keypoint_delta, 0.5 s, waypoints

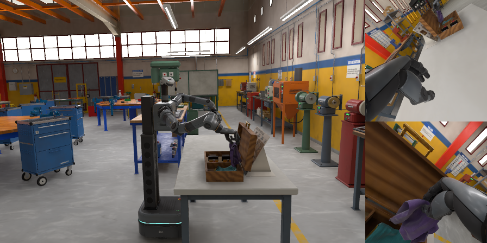R 327 415 1719, 34 94 -3, 94 -34 -9, 0, tips 16 42 122, 24 57 124, 6 55 123, -14 43 56. L 335 434 2697, 7 99 -16, -41 17 89, 34, tips 17 -22 124, 26 -72 124, 6 -72 124, -13 -40 67. Base. Camera 1429, 0 15 99, 100 3 0

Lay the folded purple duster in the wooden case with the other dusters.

R426594504465507502467512502t503520491i499488496m500490495r500499500 L500500500498501505502499497t500500500i500500500r500500499 B500500500
